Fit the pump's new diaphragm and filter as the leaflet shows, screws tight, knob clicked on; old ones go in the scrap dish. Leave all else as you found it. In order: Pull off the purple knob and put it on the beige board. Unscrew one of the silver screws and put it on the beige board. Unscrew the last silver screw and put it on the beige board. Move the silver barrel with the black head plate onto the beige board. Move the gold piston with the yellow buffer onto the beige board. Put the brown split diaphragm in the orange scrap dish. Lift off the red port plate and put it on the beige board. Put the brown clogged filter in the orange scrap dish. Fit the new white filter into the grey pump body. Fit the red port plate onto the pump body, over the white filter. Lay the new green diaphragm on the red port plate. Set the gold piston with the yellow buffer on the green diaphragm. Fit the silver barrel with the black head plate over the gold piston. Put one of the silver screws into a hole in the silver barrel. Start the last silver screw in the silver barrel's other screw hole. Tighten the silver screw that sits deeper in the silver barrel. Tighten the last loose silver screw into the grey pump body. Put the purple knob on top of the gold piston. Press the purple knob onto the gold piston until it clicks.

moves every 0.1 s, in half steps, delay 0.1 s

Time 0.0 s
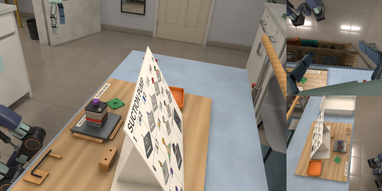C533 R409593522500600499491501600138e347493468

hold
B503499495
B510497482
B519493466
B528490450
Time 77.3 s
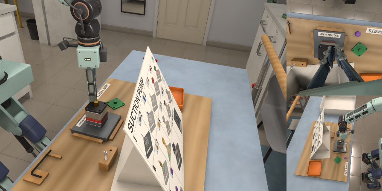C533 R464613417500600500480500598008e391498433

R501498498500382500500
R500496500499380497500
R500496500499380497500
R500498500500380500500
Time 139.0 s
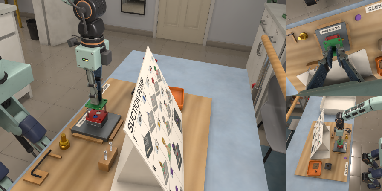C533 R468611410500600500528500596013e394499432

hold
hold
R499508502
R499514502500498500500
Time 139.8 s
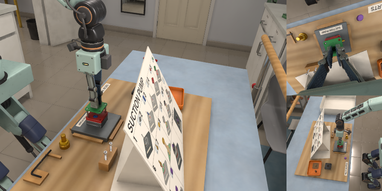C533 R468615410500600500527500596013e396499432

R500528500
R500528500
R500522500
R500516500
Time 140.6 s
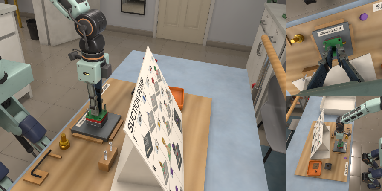C533 R468622410500600500527500596013e399501431

hold
hold
hold
hold
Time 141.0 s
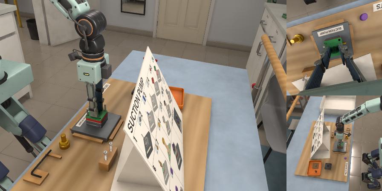C533 R468622410500600500527500596029e399501431

hold
R500490500
R500468500
R491450489
R471446468
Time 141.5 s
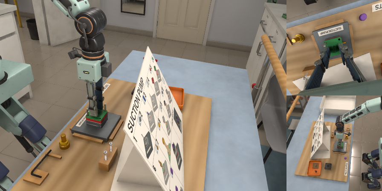C533 R468619410500600500527500596030e398501431

R454464444
R443490428
R438512425
R438526428
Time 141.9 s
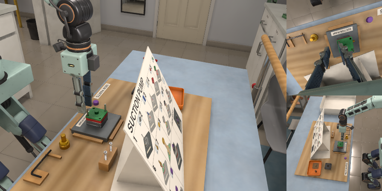C533 R459612399500600500527500596030e390497431

R448530437
R463526455
R478518472
hold
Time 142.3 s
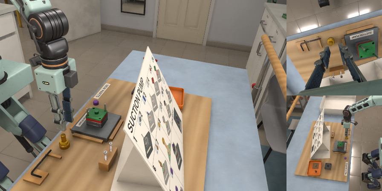C533 R448617386500600501527499596030e388497427

hold
hold
R500500500
R500502500
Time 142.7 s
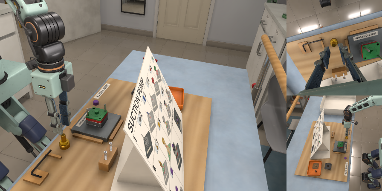C533 R447618385500600500527500596030e388498426

R498516499500502500500
R498532499
R498542499
R500542500
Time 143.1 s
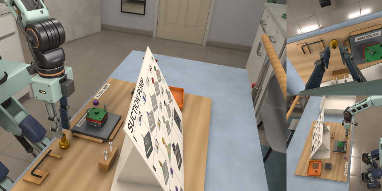C533 R446624384500600500528500596030e391499424

R497536501
R497524501
R500512500
hold
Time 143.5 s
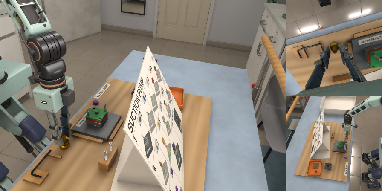C533 R446630385500600500528500596030e394500423

hold
R500500500
R500500500500500500477
hold
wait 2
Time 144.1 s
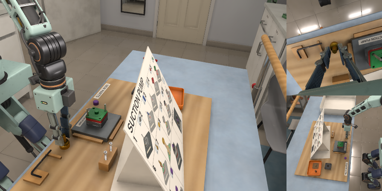C533 R446630384500600500528500596022e394501422

hold
hold
R500496500
R500476500
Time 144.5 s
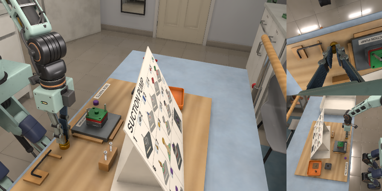C533 R446630384500600500528500596013e394501423

R503450502
R513428516
R526418533
R540420547
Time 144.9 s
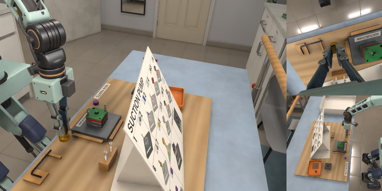C533 R447620386500600500528500596013e389498426

R551432560
R560452568
R562472572
R557496569
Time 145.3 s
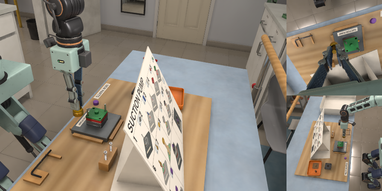C533 R458606398500600500528500596013e387496431

R548516557
R529532532
R509536511
R500522500
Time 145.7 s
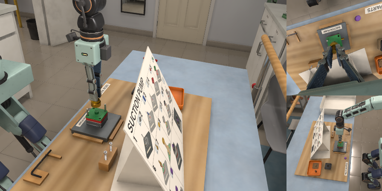C533 R468608410499600500528501596013e393498433

hold
R498500499
hold
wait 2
R500506500
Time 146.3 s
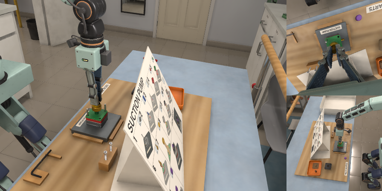C533 R468611410500600500528500596013e394499432

R499512502
R499516502
R500516500
R500516500
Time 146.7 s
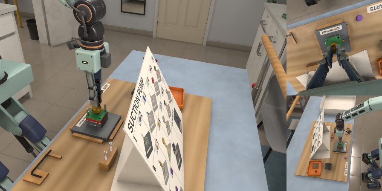C533 R468613410500600500528500596013e395499432

R500514500
R500508500
hold
hold
